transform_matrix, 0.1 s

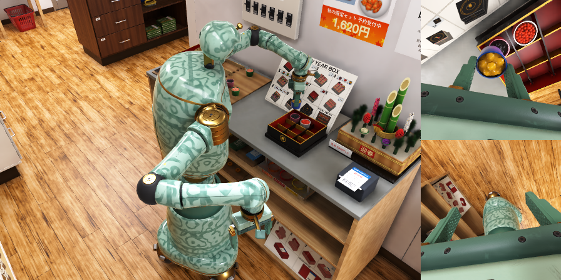R 165 -548 159, 1 0 -100, -94 -34 -1, 110. L 507 202 142, -1 0 -100, -16 -99 0, 47. Base. Camera 26 -1187 1112, 3 76 -65, 100 -7 -4
right matrix: 0.338 -0.941 0.011 0.165 -0.941 -0.338 0.000 -0.548 0.004 -0.010 -1.000 0.159; gripper: 0.110
left matrix: 0.987 -0.163 -0.009 0.507 -0.163 -0.987 0.002 0.202 -0.009 0.000 -1.000 0.142; gripper: 0.047
base: 0.000 0.000 0.000

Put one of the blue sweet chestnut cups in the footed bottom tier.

right matrix: 0.338 -0.941 0.011 0.165 -0.941 -0.338 0.001 -0.548 0.003 -0.011 -1.000 0.159
left matrix: 0.986 -0.164 -0.001 0.531 -0.164 -0.986 -0.002 0.154 -0.001 0.003 -1.000 0.149; gripper: 0.042
